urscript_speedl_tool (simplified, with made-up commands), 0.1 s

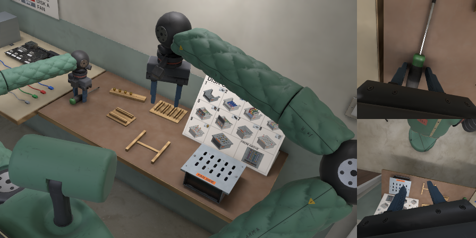R 34 552 786, 0 100 0, -100 0 10, 54. L -359 1020 1399, -2 100 -4, 85 0 -52, 46. Base. Camera 1034, 8 61 79, 99 -13 0

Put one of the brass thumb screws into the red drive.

right: speedl(in_tool([0.000, 0.000, 0.000, 0.00, 0.00, 0.00]), a=5)
right: rq_move(129)
left: speedl(in_tool([-0.004, 0.013, 0.001, 0.00, 0.00, 0.00]), a=5)
left: rq_move(147)
set_base([0.000, 0.000, 0.00])
